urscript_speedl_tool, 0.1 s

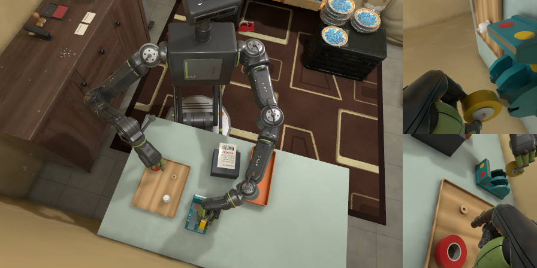R -172 1006 275, -10 99 -12, 77 0 -63, 59, tips 15 -4 125, 15 98 126, 6 44 74, -10 40 66, -21 39 59. L 39 951 18, -37 43 -83, 92 4 -39, 6, tips 15 -32 124, 15 -61 125, 7 -45 63, -10 -43 56, -22 -41 51. Base. Camera 1065, 3 93 38, 100 -4 0

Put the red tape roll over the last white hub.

speedl(in_tool([0.003, -0.008, 0.035, 0.00, 0.00, 0.00]), a=5) # right
rq_move(107) # right
set_thumb([0.002, 0.044, -0.002]) # right
set_index([0.001, -0.031, -0.001]) # right
set_middle([0.000, 0.000, 0.000]) # right
set_ring([0.000, 0.000, 0.000]) # right
set_little([0.000, 0.000, 0.000]) # right
speedl(in_tool([0.004, -0.007, 0.005, 0.00, 0.00, 0.00]), a=5) # left
rq_move(255) # left
set_thumb([0.000, 0.000, 0.000]) # left
set_index([0.000, 0.000, 0.000]) # left
set_middle([0.000, 0.000, 0.000]) # left
set_ring([0.000, 0.000, 0.000]) # left
set_little([0.000, 0.000, 0.000]) # left
set_base([0.000, 0.000, 0.00])
